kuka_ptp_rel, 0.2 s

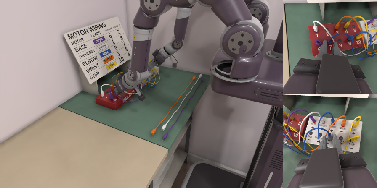R joints -1 36 52 83 -22 -38 4, 548 -131 75, 68 24 -69, 34 -94 1, 22. L joints 5 36 54 81 -31 -39 8, 546 164 73, 68 -25 -68, -34 -94 1, 22. Torso joints 789. Base. Camera 17 814 565, 45 -72 -53, -86 -50 -4

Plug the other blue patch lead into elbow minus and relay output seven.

R: PTP_REL {A1 0.68, A2 -10.68, A3 0.40, A4 10.07, A5 -1.97, A6 5.26, A7 -3.34}
L: PTP_REL {A1 0.94, A2 -10.74, A3 0.38, A4 10.06, A5 -2.55, A6 5.39, A7 -3.16}
L: GRIP(21.9)
